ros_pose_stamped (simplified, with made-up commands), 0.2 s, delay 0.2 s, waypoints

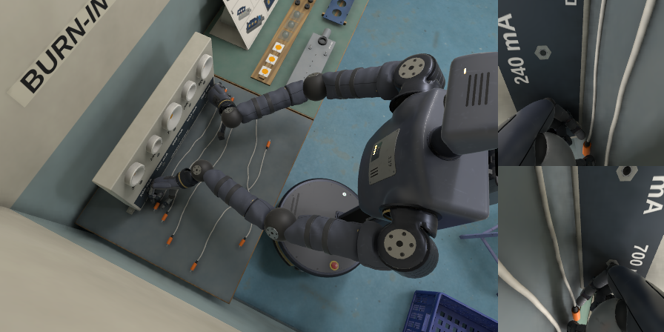R 632 -297 12, -14 -77 -62, 98 -21 3, 12, tips 15 28 124, 15 65 125, 6 43 74, -10 40 66, -22 39 60. L 736 195 13, 20 76 -62, -97 22 -4, 13, tips 15 -27 124, 15 -66 125, 6 -44 75, -10 -40 66, -21 -39 60. Base. Camera 429 367 1105, 2 -34 -94, -97 -24 6
right_pose: {position: {x: 0.6319, y: -0.2966, z: 0.0124}, orientation: {x: 0.704, y: 0.560, z: -0.330, w: 0.286}}
right_gripper: {position: 0.0116}
right_thumb: {thumb_x: 0.0145, thumb_y: 0.0278, thumb_z: 0.1242}
right_index: {index_x: 0.0154, index_y: 0.0653, index_z: 0.1252}
right_middle: {middle_x: 0.0061, middle_y: 0.0434, middle_z: 0.0743}
right_ring: {ring_x: -0.0101, ring_y: 0.0400, ring_z: 0.0662}
right_little: {little_x: -0.0216, little_y: 0.0391, little_z: 0.0597}
left_pose: {position: {x: 0.7357, y: 0.1951, z: 0.0128}, orientation: {x: -0.567, y: 0.698, z: 0.260, w: 0.351}}
left_gripper: {position: 0.0127}
left_thumb: {thumb_x: 0.0147, thumb_y: -0.0271, thumb_z: 0.1242}
left_index: {index_x: 0.0149, index_y: -0.0659, index_z: 0.1250}
left_middle: {middle_x: 0.0062, middle_y: -0.0436, middle_z: 0.0746}
left_ring: {ring_x: -0.0099, ring_y: -0.0403, ring_z: 0.0663}
left_little: {little_x: -0.0214, little_y: -0.0389, little_z: 0.0601}
base: {forward: 0.0000, left: 0.0000, turn_left: 0.000}

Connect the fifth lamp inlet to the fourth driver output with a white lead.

right_pose: {position: {x: 0.6311, y: -0.2975, z: 0.0088}, orientation: {x: 0.704, y: 0.560, z: -0.329, w: 0.286}}
right_gripper: {position: 0.0126}
right_thumb: {thumb_x: 0.0153, thumb_y: 0.0282, thumb_z: 0.1233}
right_index: {index_x: 0.0153, index_y: 0.0656, index_z: 0.1248}
right_middle: {middle_x: 0.0059, middle_y: 0.0434, middle_z: 0.0739}
right_ring: {ring_x: -0.0101, ring_y: 0.0404, ring_z: 0.0656}
right_little: {little_x: -0.0211, little_y: 0.0386, little_z: 0.0601}
left_pose: {position: {x: 0.7359, y: 0.1946, z: 0.0087}, orientation: {x: -0.567, y: 0.699, z: 0.259, w: 0.351}}
left_thumb: {thumb_x: 0.0147, thumb_y: -0.0263, thumb_z: 0.1245}
left_index: {index_x: 0.0155, index_y: -0.0664, index_z: 0.1253}
left_middle: {middle_x: 0.0062, middle_y: -0.0433, middle_z: 0.0750}
left_ring: {ring_x: -0.0097, ring_y: -0.0402, ring_z: 0.0667}
left_little: {little_x: -0.0211, little_y: -0.0390, little_z: 0.0602}
base: {forward: 0.0005, left: 0.0000, turn_left: 0.001}
